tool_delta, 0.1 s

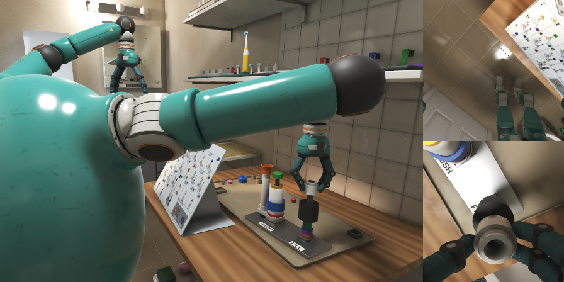R 282 273 708, 1 100 -1, 100 -1 7, 30, tips 0 -24 145, 12 25 146, -12 22 146. L -326 21 1073, 0 100 0, 93 0 -37, 126, tips 0 75 145, 12 -74 147, -12 -74 147. Base. Camera 463, 0 21 98, 100 -1 0

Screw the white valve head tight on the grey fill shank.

R501500500500501555485t500509497i500492498m500494498 L500500500 B500500500
